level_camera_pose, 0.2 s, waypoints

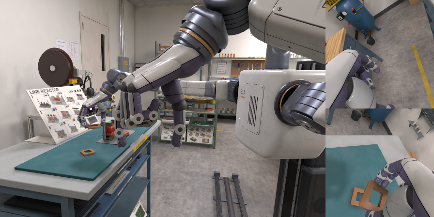R -288 220 828, -1 100 0, -91 -1 -42, 51, tips 15 11 125, 24 76 126, 6 77 126, -10 41 60, -22 40 54. L -19 98 293, 0 100 0, 100 0 6, 45, tips 15 -6 124, 15 -88 126, 7 -44 74, -10 -40 66, -21 -39 60. Base. Camera 1223, 0 18 98, 100 -2 0
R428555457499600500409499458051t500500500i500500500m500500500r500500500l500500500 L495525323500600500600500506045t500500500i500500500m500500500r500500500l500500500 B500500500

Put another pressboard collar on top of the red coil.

R429545468499600500403499478036t501506500i500498499m500497500r500500501 Li500499500
